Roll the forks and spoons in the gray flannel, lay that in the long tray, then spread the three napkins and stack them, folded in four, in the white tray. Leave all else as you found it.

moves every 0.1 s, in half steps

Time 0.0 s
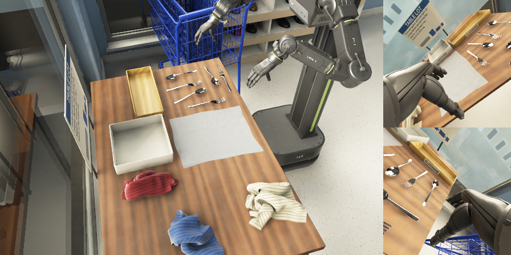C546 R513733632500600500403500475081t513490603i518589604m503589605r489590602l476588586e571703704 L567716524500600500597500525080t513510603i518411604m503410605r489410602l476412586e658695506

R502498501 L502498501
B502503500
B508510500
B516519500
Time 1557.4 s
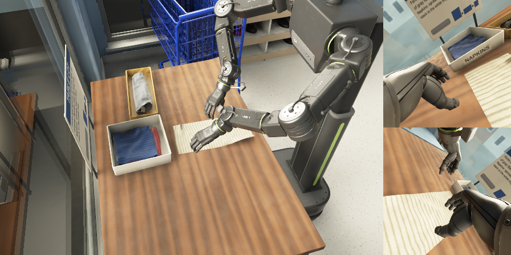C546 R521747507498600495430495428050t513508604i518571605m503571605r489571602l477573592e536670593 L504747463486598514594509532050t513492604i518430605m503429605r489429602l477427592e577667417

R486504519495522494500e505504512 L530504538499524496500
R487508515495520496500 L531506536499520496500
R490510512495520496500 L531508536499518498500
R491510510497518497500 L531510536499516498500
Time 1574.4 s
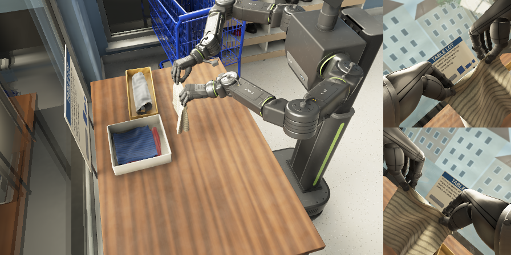C546 R480698504459584465425447461000t515527604i518539605m506538605r489539603l477540592e535669602 L488698477447584511585553502000t515471605i519459605m505459606r489461603l477460592e577661413

Re502520501 Le504520501
Re502520499 Le504520501
Re502520499 Le505520504
Re502522499 L504500499e505522504
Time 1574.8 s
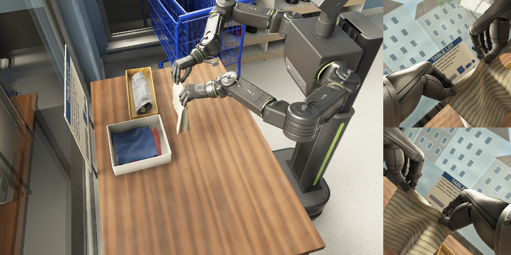C546 R480698504459584465425447461000t515527604i518539605m506538605r489539603l477540592e535672602 L488698477447584511585553502000t515471605i519459605m505459606r489461603l477460592e578664413

R502500501e502520499 Le505520504
hold
Re501510498 Le501510502
R504500501
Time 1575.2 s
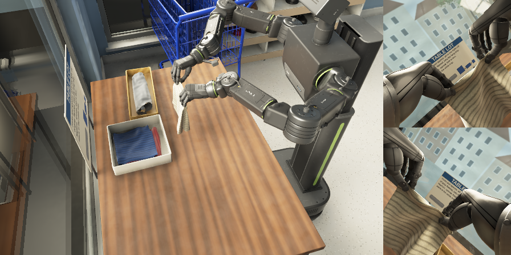C546 R480698504459584465425447461000t515527604i518539605m506538605r489539603l477540592e536675602 L488698477447584511585553502000t515471605i519459605m505459606r489461603l477460592e579667413

hold
L502500501
hold
hold
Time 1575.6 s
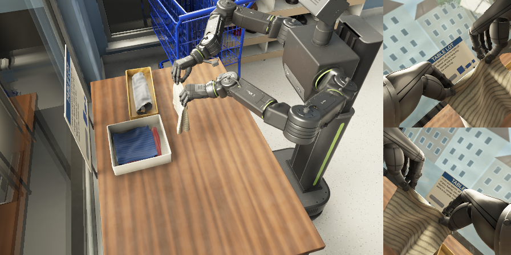C546 R480698504459584465425447461000t515527604i518539605m506538605r489539603l477540592e536675602 L488698477447584511585553502000t515471605i519459605m505459606r489461603l477460592e579667413

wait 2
R505500504 L506498502 B501500500
R509498505 L510498503 B503500501
R513498506 L513498504 B505499501
R515500505 L515500505 B507499501
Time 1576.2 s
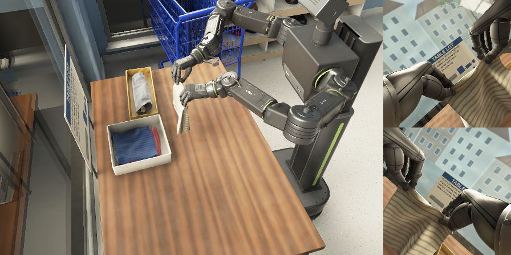C546 R480698504459584465425447461000t515527604i518539605m506538605r489539603l477540592e535675602 L488698477447584511585553502000t515471605i519459605m505459606r489461603l477460592e578667413

R521500506 L521500506 B509499501
R527500508 L527500508 B511499502
R531498509500502500500 L531500507500502500500 B513499502
R534498510 L533498508 B514499503
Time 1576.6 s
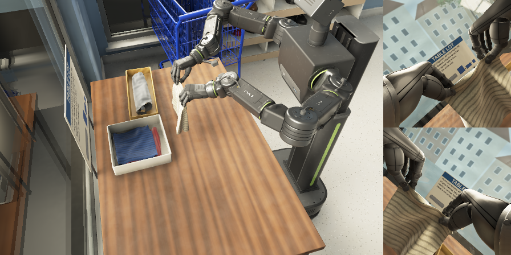C546 R480698504459584465425447460000t515527604i518539605m506538605r489539603l477540592e531676603 L487698477447584511585553502000t515471605i519459605m505459606r489461603l477460592e575667411

R536498511 L535500508 B515498503
R540500512500502500500 L539498510 B516498503
R541500515 L540500512 B516498502
R542500513e508494515 L540500512500502500500 B517498502
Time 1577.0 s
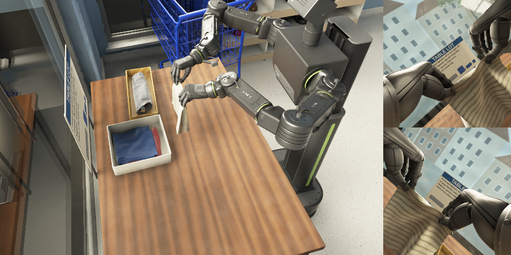C546 R480698504459584465425447461000t515527604i518539605m506538605r489539603l477540592e525676604 L487698477447584511585553503000t515471605i519459605m505459606r489461603l477460592e572667409

R543498511 L541500510e509496497 B517498503
R542498513 L540498512e510492495 B517498503
R540498513500502500500 L541498511500502500500 B516499503
R540498513 L540498513 B515499503
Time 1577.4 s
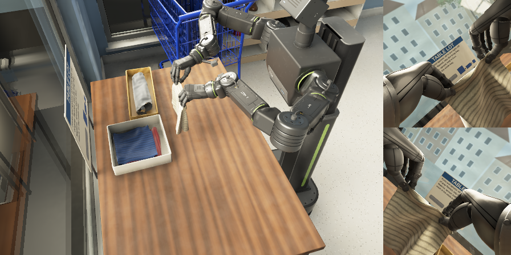C546 R480698504459584465425447461000t515527604i518539605m506538605r489539603l477540592e519675605 L487698477447584511585553503000t515471605i519459605m505459606r489461603l477460592e567667406

R539500510 L537498510 B514498503
R535500509 L533498508 B513498502
R530500512 L530498510 B512499502
R526500511 L527500509500502500500 B510499501
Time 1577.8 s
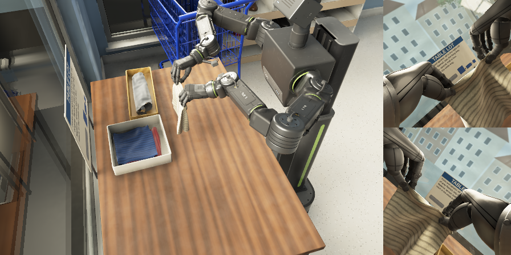C546 R480698504459584464425447461000t515527604i518539605m506538605r489539603l477540592e513675605 L487698477447584510585553503000t515471605i519459605m505459606r489461603l477460592e564667404

R523498506 L523500506 B508499501
R520498504 L520500504 B506499501
R515498505 L513498504 B505500501
L510498501
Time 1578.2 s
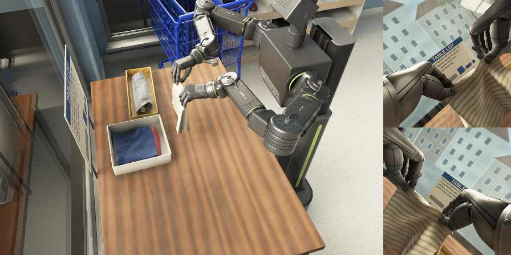C546 R480698504459584464425447461000t515527604i518539605m506538605r489539603l477540592e511675605 L488698477447584511585553503000t515471605i519459605m505459606r489461603l477460592e562667403

hold
L504498499
hold
hold
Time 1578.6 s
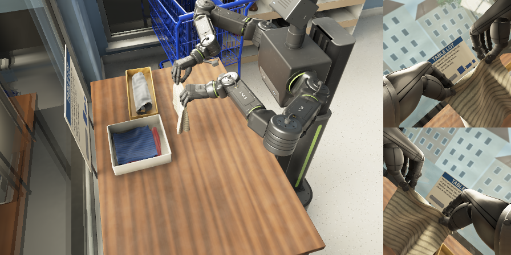C546 R481698504459584464425447460000t515527604i518539605m506538605r489539603l477540592e511675605 L488698477447584511585553503000t515471605i519459605m505459606r489461603l477460592e562667403

hold
hold
hold
hold
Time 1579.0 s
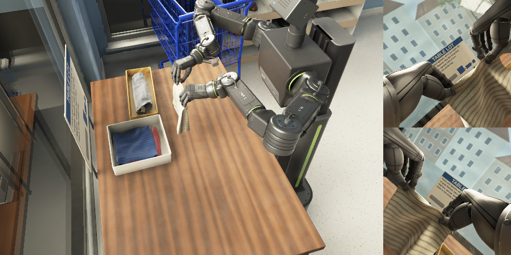C546 R480698504459584465425447460000t515527604i518539605m506538605r489539603l477540592e511675605 L488698477447584511585553503000t515471605i519459605m505459606r489461603l477460592e562667403

hold
hold
hold
hold
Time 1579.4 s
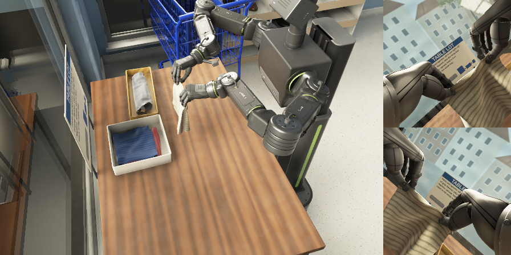C546 R480698504459584464425447460000t515527604i518539605m506538605r489539603l477540592e511675605 L488698477447584511585553503000t515471605i519459605m505459606r489461603l477460592e562667403

hold
hold
hold
hold
R500502500 L500502500
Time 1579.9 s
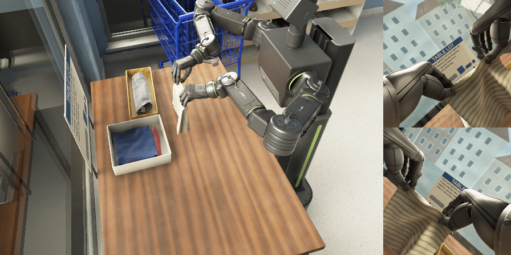C546 R480698504459584464425447460000t515527604i518539605m506538605r489539603l477540592e511675605 L488698477447584511585553503000t515471605i519459605m505459606r489461603l477460592e562667403

R498508499 L498508499
R494518498 L494518498
R491524497 L491526497
R486530498 L486530498
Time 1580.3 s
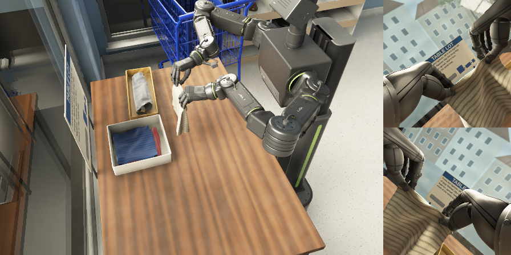C546 R479701503459584464425447460000t515527604i518539605m506538605r489539603l477540592e510677604 L487701476447584511585553503000t515471605i519459605m505459606r489461603l477460592e561668403

R484534497 L484532497
R484536497 L484534497
R484536497 L484536497
R482534496 L482534496
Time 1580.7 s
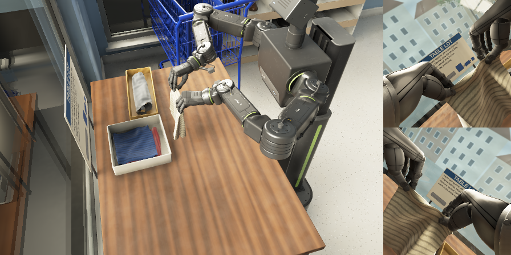C546 R476707503459584464425447460000t515527604i518539605m506538605r489539603l477540592e509681604 L484707476447584511585553502000t515471605i519459605m505459606r489461603l477460592e559672404

R480532496500502500500 L481532494
R475530494 L475530492e490514505
R471528493e494508487 L472528491
R465526491 L467526491
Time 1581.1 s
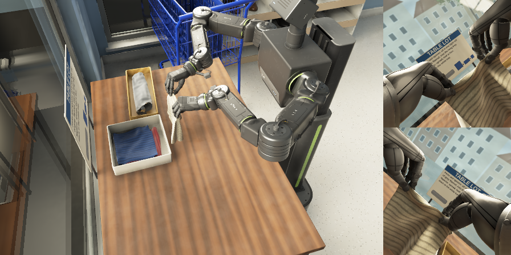C546 R472712502459584465425447461000t515527604i518539605m506538605r489539603l477540592e509684602 L479712475447584511585553502000t515471605i519459605m505459606r489461603l477460592e558675404

R465524491 L465524491
R463524492 L463524490
R463522492 L463524490
R463524492 L463522490
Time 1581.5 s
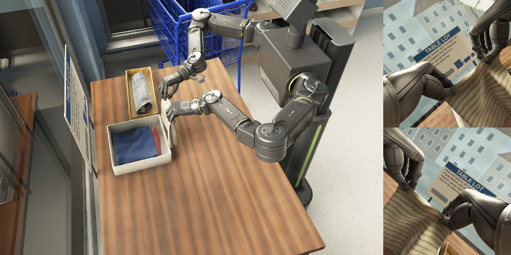C546 R465717500459584465424447461000t515527604i518539605m506538605r489539603l477540592e508685600 L473717473447584511585553502000t515471605i519459605m505459606r489461603l477460592e556678405

R463522490 L463522490
R463520490 L463520490e483508513
R461520491 L462520487
R461518491 L462520487
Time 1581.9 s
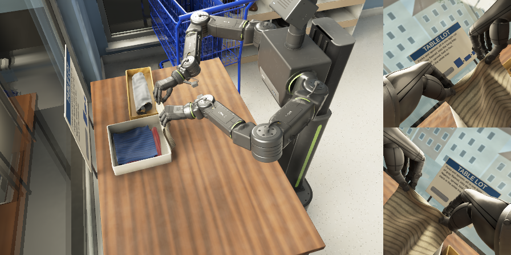C546 R459721498459584465424447461000t515527604i518539605m506538605r489539603l477540592e506688598 L466720472447584511585553502000t515471605i519459605m505459606r489461603l477460592e553680407

R461518489 L460520487
R459518489 L459518489
R459518489e492506479 L459516489
R459516491e492504479 L461516489
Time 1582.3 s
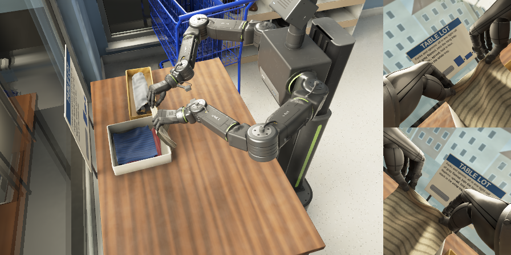C546 R452724496459584465424447461000t515527604i518539605m506538605r489539603l477540592e505690594 L459724470447584511585553502000t515471605i519459605m505459606r489461603l477460592e551682409

R461516491e492506474 L461516489
R461516489e493508477 L461516489
R461516489 L461516489
R463518492 L463516490
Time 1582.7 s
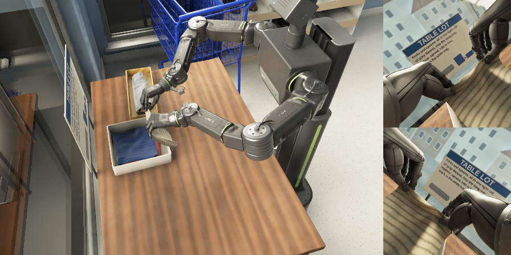C546 R445727495459584465425447461000t515527604i518539605m506538605r489539603l477540592e504690590 L452727468447584511585553502000t515471605i519459605m505459606r489461603l477460592e548684412

R465516491 L465514491
R467514491 L467514491
R467512491 L468514489
R469512492 L468512489
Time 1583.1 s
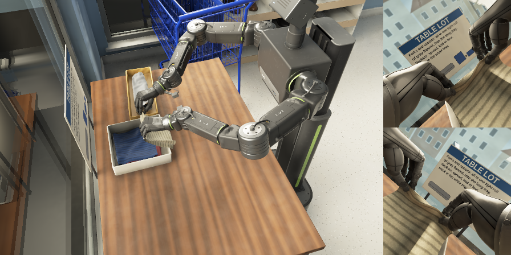C546 R438730493459584465424447461000t515527604i518539605m506538605r489539603l477540592e503692587 L446730466447584511585553502000t515471605i519459605m505459606r489461603l477460592e545686415

R469512492 L467512491
R469512492 L469512492e482506522
R467512491e495502471 L469512492
R466512493 L470512490
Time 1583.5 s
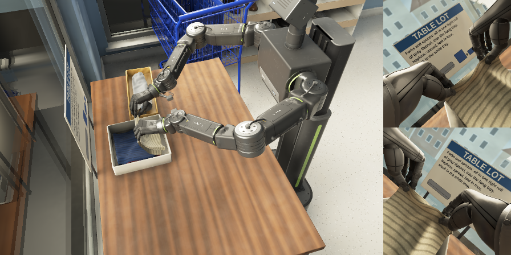C546 R433732491460584465424447461000t515527604i518539605m506538605r489539603l477540592e502694583 L440732465447584511585553502000t515471605i519459605m505459606r489461603l477460592e543687418

R466512493 L469510492
R469514492 L470514490
R471516493 L471514493
R475518494 L473518491
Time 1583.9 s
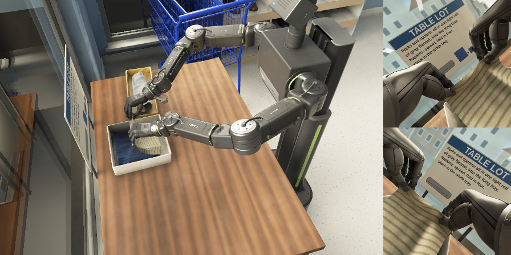C546 R427735490459584465424447461000t515527604i518539605m506538605r489539603l477540592e501694578 L434735463447584511585553502000t515471605i519459605m505459606r489461603l477460592e540689422

R478522495 L478522495
R482526496 L483528494
R484530497 L485530495
R487532496 L485532495
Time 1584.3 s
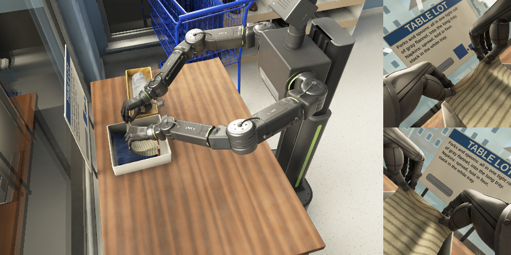C546 R423739489459584465424447461000t515527604i518539605m506538605r489539603l477540592e501697574 L431739462447584511585553502000t515471605i519459605m505459606r489461603l477460592e538693425

R485532495 L485534495
R487534496 L486532498
R486532498 L486532498
R486532498 L487532496
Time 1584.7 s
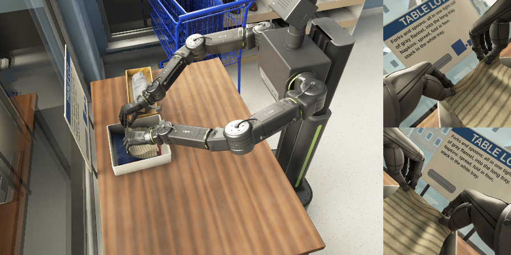C546 R420745488459584465424447461000t515527604i518539605m506538605r489539603l477540592e502701570 L428745461447584511585553502000t515471605i519459605m505459606r489461603l477460592e537698429

R486532498 L487532496
R487532496 L487532496
R487534496 L487532496
R484532497 L487534496
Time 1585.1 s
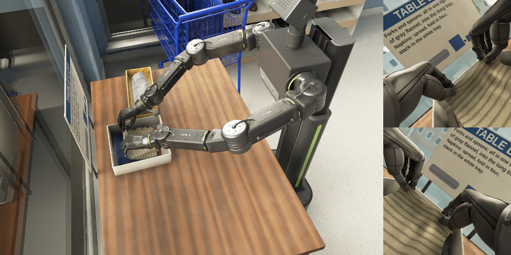C546 R417751488459584465425447461000t515527604i518539605m506538605r489539603l477540592e503705565 L425751461447584511585553502000t515471605i519459605m505459606r489461603l477460592e535702433

R486534498 L487532496
R486530498 L487532496
R488528498 L487528496
R492522497 L491524497
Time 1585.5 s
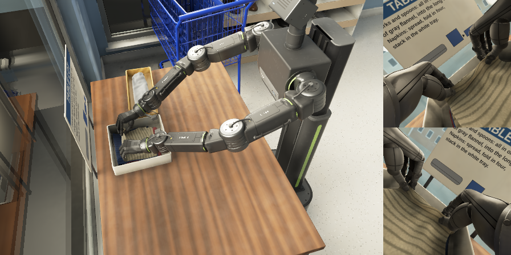C546 R414757487459584465424447461000t515527604i518539605m506538605r489539603l477540592e504709558 L422757460447584511585553502000t515471605i519459605m505459606r489461603l477460592e534707439

R496516499 L494514498
R500508500 L500508500
hold
hold
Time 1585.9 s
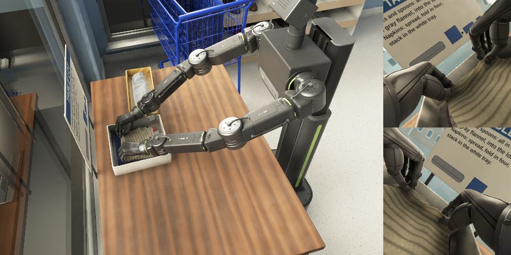C546 R413759487459584465425447461000t515527604i517539605m506538605r489539603l477540592e505710554 L421759460447584511585553502000t515471605i519459605m505459606r489461603l477460592e533709443

hold
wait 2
L506496500
R506496500
hold
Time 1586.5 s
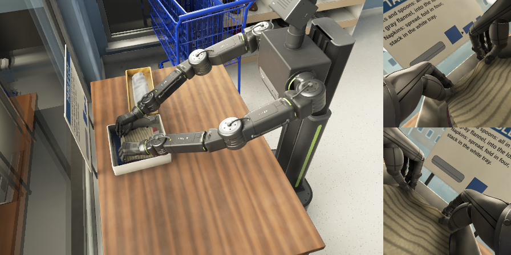C546 R413759486459584465425447461000t515527604i518539605m506538605r489539603l477540592e505710554 L421759460447584511585553502000t515471605i519459605m505459606r489461603l477460592e533709443

hold
R506498502
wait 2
Rt500517494i499490496m498495497r500501500l500502500 Lt500478491i497511495m499506496r500499500l500498500
Rt499508497i500501499m497504499r500507500l498508501 Lt499489496i499499500m499497499r500493500l498492501
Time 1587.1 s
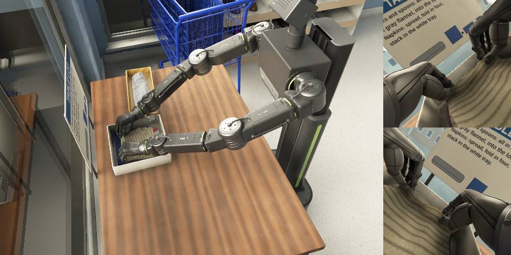C546 R413759486459584465425447461000t514527604i517539605m506538605r489539603l477540592e505710554 L421759460447584511585553502000t515471605i520459605m505459606r489461603l477460592e533709443

Rt498498500i501514501m499515501r500515500l499516501 Lt498503499i499488501m499489500r500486500l499483501
Rt499494501i502517501m499516501r500515500l500518500 Lt498508499i497484500m500487499r500486500l500482500
Rt499491501i501517500m500513500r501510500l501510499 Lt498511500i498485499m500486499r501491499l501488499
R506498502t499494501i500508500m499508500r500507500l501505499 Lt499507500i498491499m500492499r500493499
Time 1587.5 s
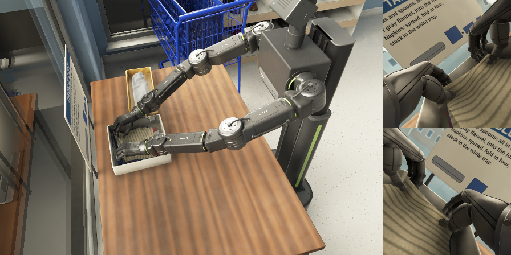C546 R413759486459584465425447461019t513523604i518555605m504554606r489554603l476558592e505710554 L421759460447584511585553502019t513477604i518445605m504445605r489446602l476442592e533709443

Rt500498500l501502499 Li499497500m500497500
Rm500502500 Ll501499500
Rl500501500
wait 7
R504494501 L504494501
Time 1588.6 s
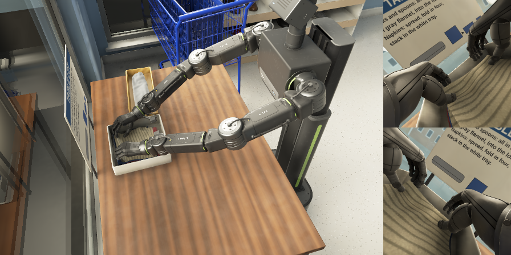C546 R413759486459584465425447461024t513521604i517558605m504558605r489558603l477560592e505710554 L421759460447584511585553502025t512480604i517442605m504442605r489442602l477440592e533709443

R502490501 L502490501
R502486501 L500484500
R500482500 L498480499
R500480500 L496478499
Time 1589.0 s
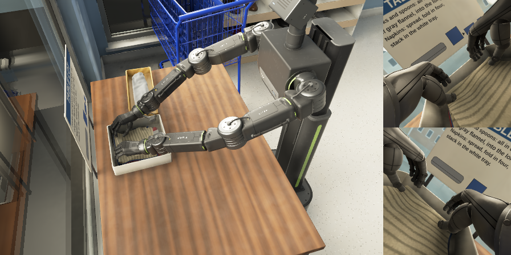C546 R413757486459584465425447461024t513521604i517558605m504558605r489558603l477560592e505709554 L420757460447584511585553502025t512480604i517442605m504442605r489442602l477440592e533708443

R497476501 L496478499
R500472500 L499472497
R504466501 L503468499
R508460503 L508460501
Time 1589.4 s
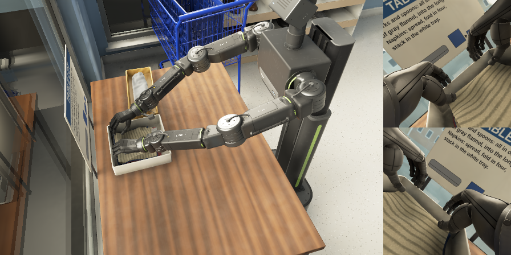C546 R412754486459584465425447461024t513521604i517558605m504558605r489558603l477560592e504706554 L419754459447584511585553502025t512480604i517442605m504442605r489442602l477440592e532705443

R509454503 L512454502e499458477
R511450504 L514450502e497454476
R513450504e489456522 L515450501e501450479
R520450509 L520452502
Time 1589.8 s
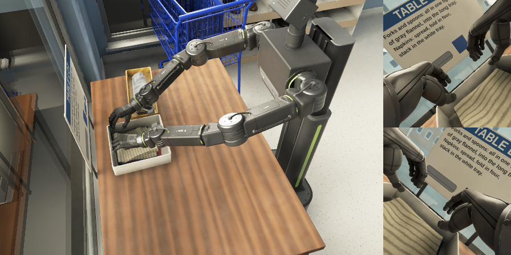C546 R413745486459584465425447461024t513521604i517558605m504558605r489558603l477560592e502700559 L420745460447584511585553502025t512480604i517442605m504442605r489442602l477440592e532697437

R527452515 L531452502
R539456521 L546456502
R548458526 L556456502
R556458529 L563458502
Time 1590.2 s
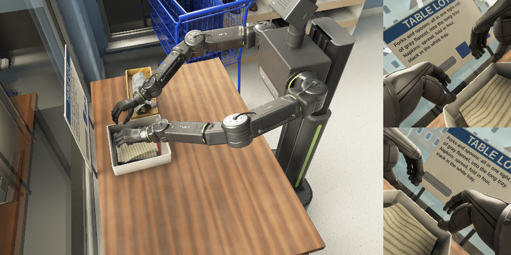C546 R418738489459584465425447461024t513521604i517558605m504558605r489558603l477560592e501694569 L426738460447584511584553503025t512480604i517442605m504442605r489442602l477440592e536690429

R558458530 L565458502
R558458530e503470560 L565458502
R557460531e508468559 L565460502
R557460531e507468555 L565460502
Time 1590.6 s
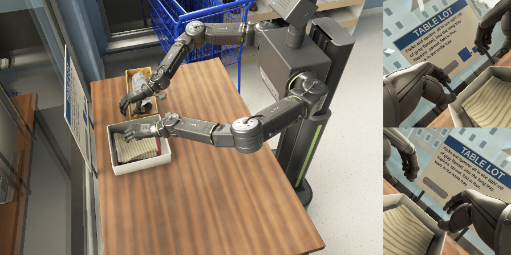C546 R427731494459584465425447461024t513521604i517558605m504558605r489558603l477560592e501689581 L436731460447584510584553503025t512480604i517442605m504442605r489442602l477440592e542684419

R557460531 L563460502e533466463
R555460531 L565460502e535464465
R554460528 L561458501
R546466526 L554466501
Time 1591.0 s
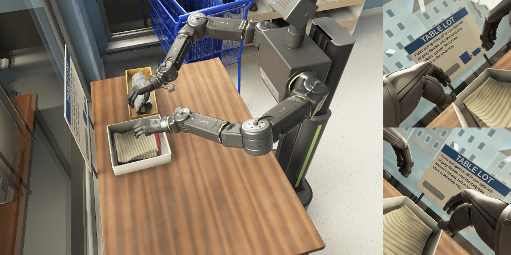C546 R436725499459584465425447461024t513521604i517558605m504558605r489558603l477560592e504684590 L447725460447584511584554503025t512480604i517442605m504442605r489442602l477440592e548678412

R537474521 L542474501
R523484512 L525484500
L513490500
R504496501
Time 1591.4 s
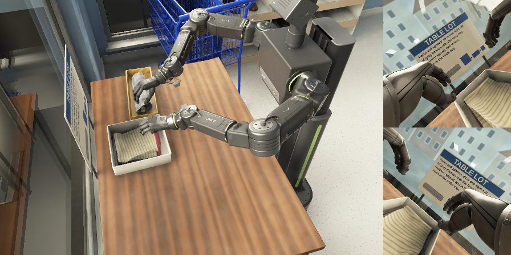C546 R441721501459584465425447461024t513521604i517558605m504558605r489558603l477560592e505683595 L452721460447584511585553503025t512480604i517442605m504442605r489442602l477440592e551676409

hold
hold
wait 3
R500498500 L500500500
hold
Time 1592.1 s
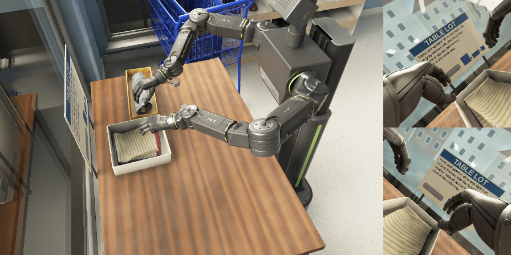C546 R441721501459584465425447461024t513521604i517558605m504558605r489558603l477560592e505682595 L452721460447584511585553502025t512480604i517442605m504442605r489442602l477440592e552676409

hold
hold
R505498504t500497500i500503500m500503500r500503500l500503500 L508498501t500503500i500497500m500497500r500496500l500497500
R512496508t500491500i500508500m500508500r500508500l500508500 L515496499501500498500t500509500i500491500m500491500r500491500l500492500
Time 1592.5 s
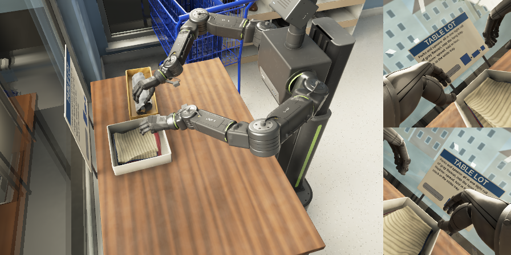C546 R441721502459584465425447461027t513520604i517560605m504559605r489560603l477561592e505682595 L452721460447584511585553502027t512481604i517440605m504441605r489440602l477438592e551676409

R522494518503500499500t500486500i500513500m500514500r500511500l500514500 L529492495499502496500t500514500i500486500m500486500r500487501l500486500
R534490526503498497500t500483500i500516500m500517500r501513500l500516498 L540490492t500517500i500483500m500483500r500483500l500485499
R543486535504498495500t500482500i500517500m500518500r500516500l500515496 L554488488500502494500t500518500i500483500m500482500r500482500l500487497
R549486542504498493500t500482499i500515500m500517500r500520499l500513495 L563486487500500494500t500518499i500483499m500482500r500483500l500487494e540478473
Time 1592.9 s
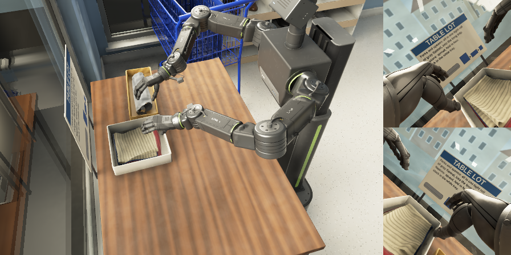C546 R446720506461585466424449460068t513499605i518579606m503580606r490577603l477580589e507681599 L459720458449585511586551502069t512501605i517419606m504420606r489419602l477421590e555675406

R553486545504498493500t500487498i500510499m500513499r500514499l500510496 L568484485501500492500r501490500
R553486545504498493500i500507499r500508499 L568484485501502492500r500493500
R555484545503498492500m500503500r500503500e529478545 L568486485501502490500l499496498
R553484545503498491500t500499500r500502500 L568486485499502489500
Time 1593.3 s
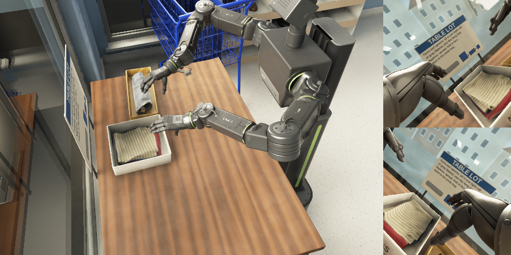C546 R455717513464587467423453458081t513490603i518588604m503590605r489589602l477586587e512678608 L470717456453588512588547501080t512510603i518411604m504411605r489410602l477414587e564671401

R555484545505498491500 L568484485
R555486545505498491500 L570484485499502491500
R555486545504498493500 L570484485501502492500e555482480
R554484547504500493500 L568484485501502490500e557484481
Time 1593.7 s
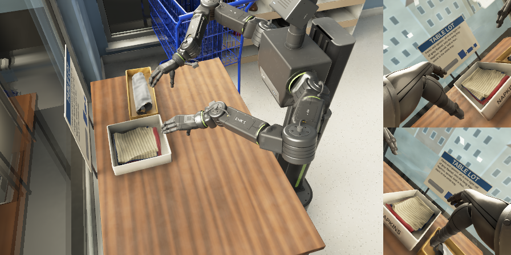C546 R464715521468590469421457456081t513489603i518589604m503590606r489590602l477586587e518676616 L481715453457590512590543500080t512510603i517411604m504411605r489410602l476412586e573669397

R552484547504498493500 L568486485501502490500e559488481
R555484545505498491500 L568486485499502489500e559494481
R553484545505498491500 L570484485499502491500e560498484
R553486545505498491500 L568484485499502491500
